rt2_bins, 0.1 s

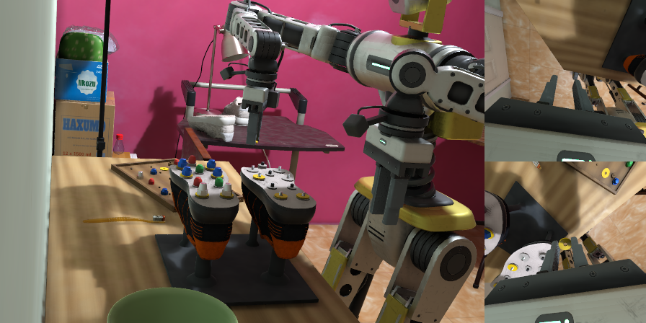R 307 -166 1011, 0 0 -100, -60 -80 0, 24. L 330 359 1047, 0 0 -100, -14 -99 0, 30. Base. Camera 892 1043 1350, -41 -87 -28, -91 39 12

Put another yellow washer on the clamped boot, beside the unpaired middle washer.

0 127 148 135 128 130 145 205 128 128 128 128 128 128 184 128 128 128
